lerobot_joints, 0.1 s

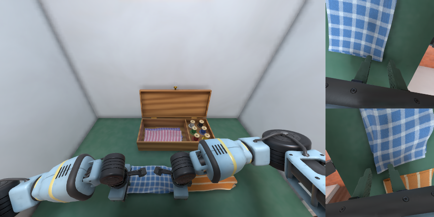R joints 89 25 -104 119 65 -80 9, 311 -64 35, -1 0 -100, 100 -1 -1, 34. L joints 60 42 -73 128 53 -97 -12, 308 157 37, 0 0 -100, -100 1 0, 34. Torso joints 474. Base. Head 0 38. Camera 153 0 608, 79 0 -62, 0 -100 0
{"right_j1.pos": 89.1, "right_j2.pos": 24.6, "right_j3.pos": -104.3, "right_j4.pos": 119.3, "right_j5.pos": 65.1, "right_j6.pos": -80.0, "right_j7.pos": 9.4, "right_grip.pos": 31, "left_j1.pos": 59.7, "left_j2.pos": 41.9, "left_j3.pos": -72.8, "left_j4.pos": 128.2, "left_j5.pos": 52.9, "left_j6.pos": -97.4, "left_j7.pos": -11.9, "left_grip.pos": 31, "t1.pos": 474.5, "forward.pos": 0.0, "left.pos": 0.0, "turn_left.pos": 0.0, "pan.pos": -0.1, "tilt.pos": 38.0}

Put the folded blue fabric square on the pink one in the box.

{"right_j1.pos": 87.8, "right_j2.pos": 24.4, "right_j3.pos": -105.1, "right_j4.pos": 118.0, "right_j5.pos": 63.4, "right_j6.pos": -79.1, "right_j7.pos": 9.0, "right_grip.pos": 31, "left_j1.pos": 58.5, "left_j2.pos": 41.7, "left_j3.pos": -73.7, "left_j4.pos": 126.7, "left_j5.pos": 51.1, "left_j6.pos": -95.8, "left_j7.pos": -12.7, "left_grip.pos": 31, "t1.pos": 474.5, "forward.pos": 0.0, "left.pos": 0.2, "turn_left.pos": 0.0, "pan.pos": -0.2, "tilt.pos": 38.0}
